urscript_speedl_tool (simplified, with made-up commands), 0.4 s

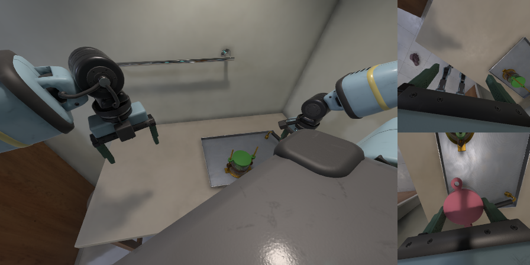R 382 483 390, 0 100 0, -28 0 96, 80. L -176 316 251, 0 100 0, 84 0 54, 110. Base. Camera 1408, 0 71 70, 100 0 0

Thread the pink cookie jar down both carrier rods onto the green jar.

right: speedl(in_tool([0.165, 0.027, -0.164, 0.01, -0.01, 0.15]), a=5)
right: rq_move(93)
left: speedl(in_tool([0.000, 0.000, 0.000, 0.00, 0.00, 0.00]), a=5)
left: rq_move(0)
set_base([0.000, 0.000, 0.000])
